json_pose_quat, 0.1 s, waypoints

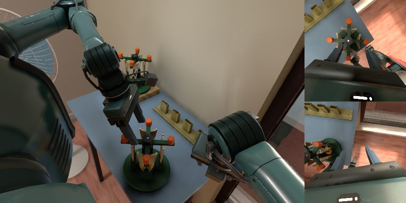R 406 -187 1024, 34 12 -93, 34 -94 0, 60. L 320 12 1042, 23 -28 -93, -77 -64 0, 70. Base. Camera 120 -270 1430, 51 58 -64, 77 -63 4
{"right": {"position": [0.406, -0.187, 1.024], "rotation": [0.032, -0.968, -0.170, -0.181], "gripper": 0.060}, "left": {"position": [0.320, 0.012, 1.042], "rotation": [0.078, 0.889, -0.419, 0.165], "gripper": 0.070}, "base": [0.000, 0.000, 0.000]}

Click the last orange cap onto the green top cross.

{"right": {"rotation": [0.031, -0.968, -0.168, -0.183]}, "left": {"position": [0.329, 0.070, 1.040], "rotation": [0.077, 0.892, -0.414, 0.164], "gripper": 0.071}}
